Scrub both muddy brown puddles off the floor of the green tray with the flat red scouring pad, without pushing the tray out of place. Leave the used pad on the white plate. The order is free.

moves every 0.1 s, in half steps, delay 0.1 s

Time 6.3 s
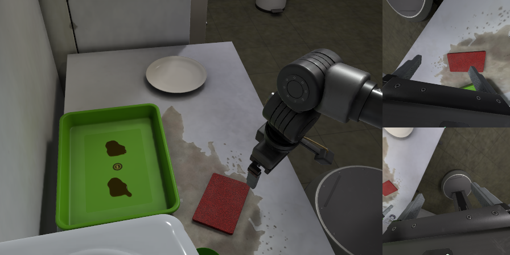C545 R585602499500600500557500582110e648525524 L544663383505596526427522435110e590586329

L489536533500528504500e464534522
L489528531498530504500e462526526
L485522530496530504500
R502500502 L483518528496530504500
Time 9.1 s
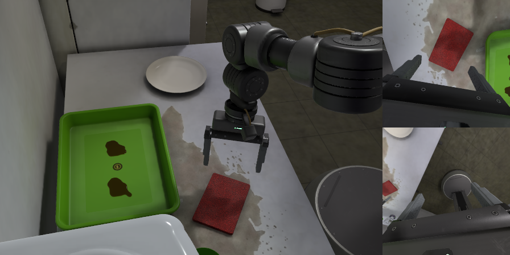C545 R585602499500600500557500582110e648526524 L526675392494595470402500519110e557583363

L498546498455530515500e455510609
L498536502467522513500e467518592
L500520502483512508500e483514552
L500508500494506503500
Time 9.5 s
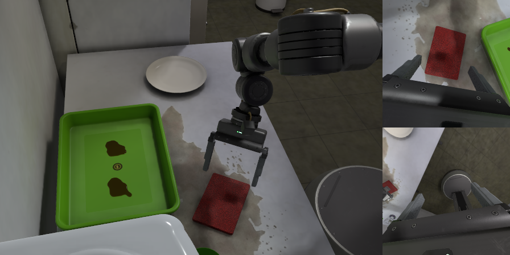C545 R585602499500600500557500582110e648526524 L526684391478582447407500538110e548586384

hold
hold
hold
L502514500
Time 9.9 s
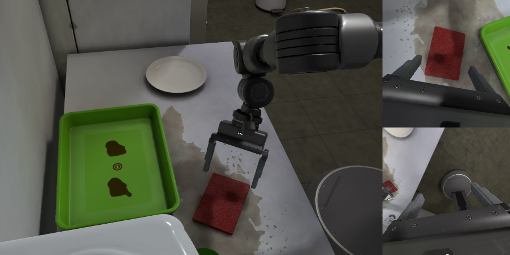C545 R585602499500600500557500582110e648525524 L525684391477581446408500539110e547586387

L504530500
L504538500
L502534500
L500526500
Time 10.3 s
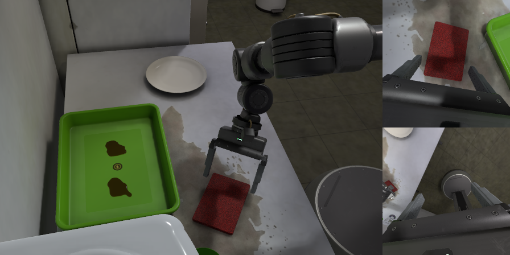C545 R585602499500600500557500582110e648525524 L526690391477581446408500539110e546590388

L500518500
L500512502500500500500
L500506500
L500502500
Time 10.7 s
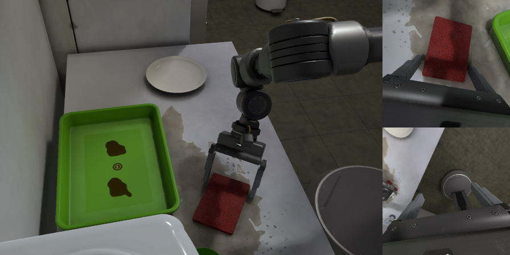C545 R585602499500600500557500582110e648525524 L526694391477581446408500539110e546593389

hold
L502500500500500500460
L500500500500500500460
L500500500500500500460
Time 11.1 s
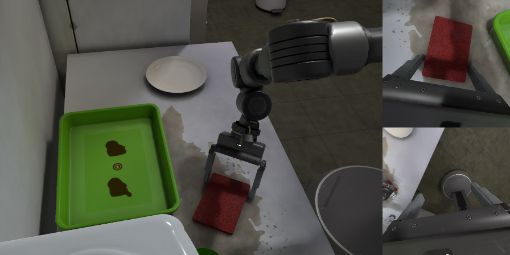C545 R585602499500600500557500582110e648525524 L526694391477581446408500539102e546593389

L500500502500500500490
L500500500500500500490
L500500500500500500490
L500500500500500500490
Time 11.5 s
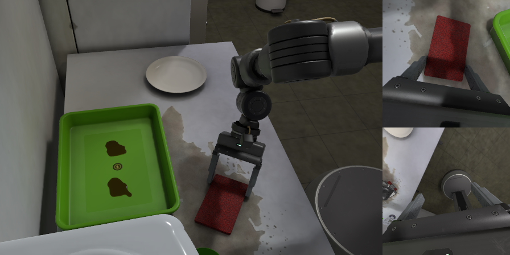C545 R585602499500600500557500582110e648525524 L526694391477581446408500539089e546593389

L500500500500500500490
L500500500500500500490
L500500500500500500490
L500500500500500500490
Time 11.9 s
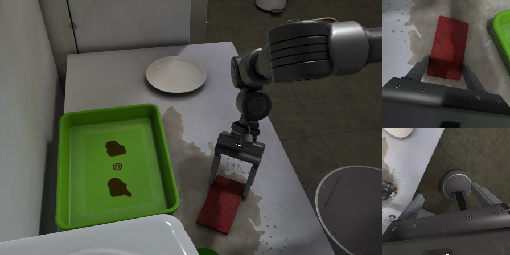C545 R585602499500600500557500582110e648525524 L526694391477581446408500539076e546593389

L500500500500500500490
L500500500500500500490
L500500500500500500490
L500500500500500500490
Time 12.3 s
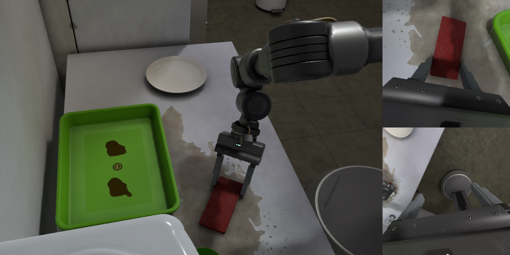C545 R585602499500600500557500582110e648525524 L526694391477581446408500539063e546593389

L500500500500500500490
L500500500500500500490
L500498500500500500490
L500482500500500500490
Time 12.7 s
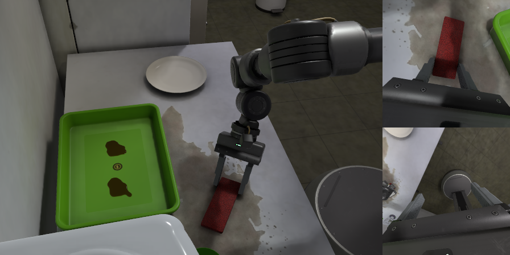C545 R585602499500600500557500582110e648525524 L526694391477581446408500539052e546593390

L496462500500502500490
L486440503500510500490e506458483
L474426503500520500490e511448473
L452426505500526500490
